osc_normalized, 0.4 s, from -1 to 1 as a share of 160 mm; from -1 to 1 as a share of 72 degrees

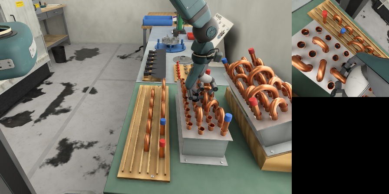R 650 -176 105, 51 -36 -78, -63 46 -63, 10, tips 17 28 105, 18 62 107, 7 44 64. Base. Camera 194 -583 468, 39 75 -53, 89 -46 -1

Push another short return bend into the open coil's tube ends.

[-0.071, 0.054, 0.098, 0.000, 0.000, 0.000, 0.75, 0.002, 0.010, -0.003, -0.001, 0.001, 0.006, 0.000, -0.001, 0.040, 0.000, 0.000, 0.000]
